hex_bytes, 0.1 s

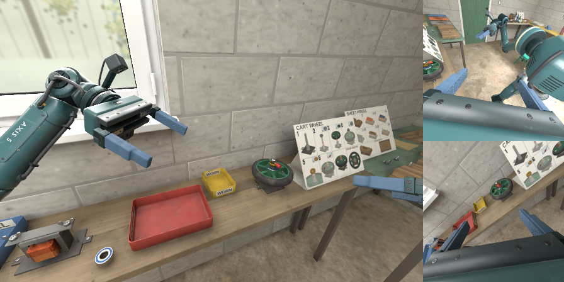R 343 229 249, -29 51 81, 92 37 10, 110. L -84 133 266, 87 40 -29, -32 3 -95, 110. Base. Head -4 26. Camera 1331, 0 44 90, 100 0 0

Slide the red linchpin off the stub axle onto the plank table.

800800800800800800000800800800800800800000824765817800800
